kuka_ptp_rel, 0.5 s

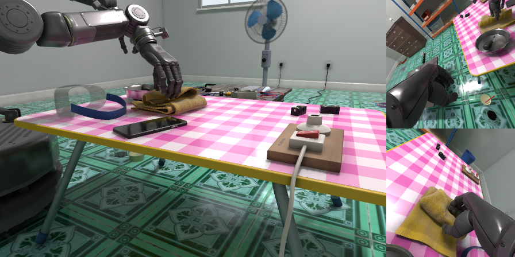R joints 49 6 -33 85 -22 -95 81, 607 -164 376, 0 -1 -100, 59 -81 1, 40, tips 15 19 124, 21 75 125, 4 74 125, -13 75 122, -28 77 109. L joints 76 76 -72 117 58 -37 19, 534 293 493, 0 -1 -100, -87 50 0, 23, tips 15 -28 124, 21 -66 125, 4 -66 125, -13 -66 122, -27 -68 110. Torso joints 17. Camera 479 -911 492, 25 92 -28, 96 -27 -1

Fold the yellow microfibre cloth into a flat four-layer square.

R: PTP_REL {A1 0.05, A2 -0.28, A3 0.00, A4 3.23, A5 -0.36, A6 -3.17, A7 -1.29}
R: GRIP(40.0)
L: GRIP(23.1)
